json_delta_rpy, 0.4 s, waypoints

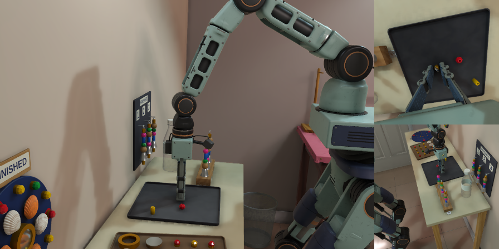R 503 122 26, 0 1 -100, -13 99 1, 22. Base. Camera 341 1151 499, 14 -96 -24, -99 -15 4

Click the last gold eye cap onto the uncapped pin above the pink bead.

{"arm": {"position": {"x": 0.0, "y": 0.0, "z": 0.9}, "grip": 0.00}, "base": {"forward": -0.1, "left": -0.1, "turn_left": 0.0}}
